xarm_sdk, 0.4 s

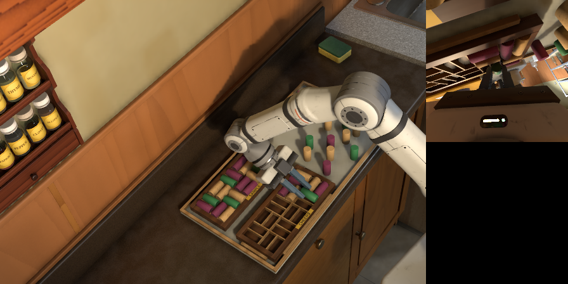R 448 148 960, -68 -27 -69, 12 -96 26, 21. Base. Camera -170 787 2174, 56 -36 -74, -66 -74 -14
arm.set_servo_cartesian([447.6, 148.4, 960.0, 159.5, 42.9, -7.3])
arm.set_gripper_position(159)
base.move(0.0, 0.0, 0.0)

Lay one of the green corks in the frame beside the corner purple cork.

arm.set_servo_cartesian([448.1, 148.3, 958.3, 159.5, 42.9, -7.3])
arm.set_gripper_position(252)
base.move(0.1, 0.0, 0.0)
